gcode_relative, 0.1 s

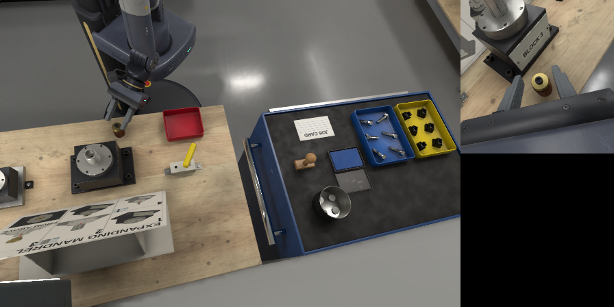R 184 -335 74, 3 -81 -58, -100 -4 0, 48. Base. Camera 631 -583 936, -9 39 -92, 84 52 14

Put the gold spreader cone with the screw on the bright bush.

G91 G1 X0.4 Y-0.9 Z-4.8 A0.0 B0.0 C0.0 S42.8
